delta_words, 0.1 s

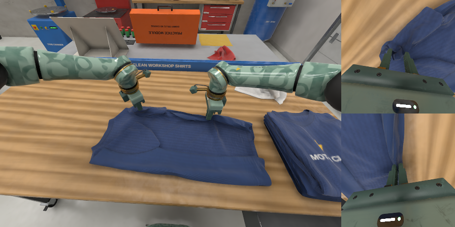R 171 468 394, 0 100 -2, 5 2 100, 5. L -149 437 436, 1 97 23, 55 19 -82, 33. Base. Head 3 49. Camera 1332, 0 75 66, 100 0 0

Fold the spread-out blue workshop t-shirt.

R right 0 close 5 L left 3 up 5 away 1 ccw 8 tipright 2 B500500500
